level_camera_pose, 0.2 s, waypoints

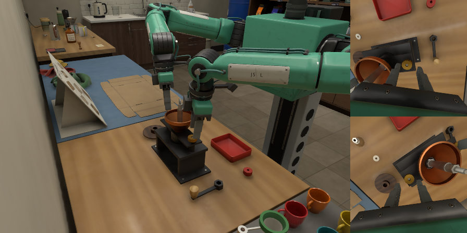R -25 382 782, 8 99 -12, 11 -13 -99, 40. L 63 391 627, -7 99 12, 11 13 -99, 40. Base. Camera 568, 0 48 88, 100 -1 0
R494596446508599488511487401040 L516598407493599512511513401040 B500500500

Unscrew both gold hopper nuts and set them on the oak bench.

R494597446508599488511487401040
